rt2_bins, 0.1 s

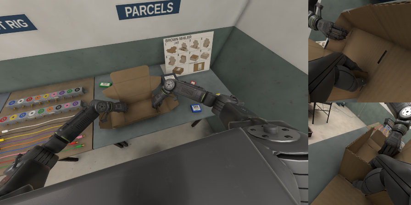R 444 -132 29, -8 0 -100, -11 99 1, 0, tips 14 35 104, 17 44 106, 5 44 104, -12 43 104, -23 40 92. L 487 97 17, 29 0 -96, 5 100 2, 0, tips 12 -34 104, 18 -45 105, 3 -43 104, -11 -40 102, -23 -41 92. Base. Head -16 58. Camera 117 -19 662, 50 -14 -85, -27 -96 0

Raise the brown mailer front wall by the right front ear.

0 128 128 127 128 128 128 255 128 128 128 128 128 128 128 128 128 128 128 128 128 128 128 128 128 128 128 116 128 255 128 128 128 128 128 128 128 128 128 128 128 128 128 128 128 128 128 128 128 128
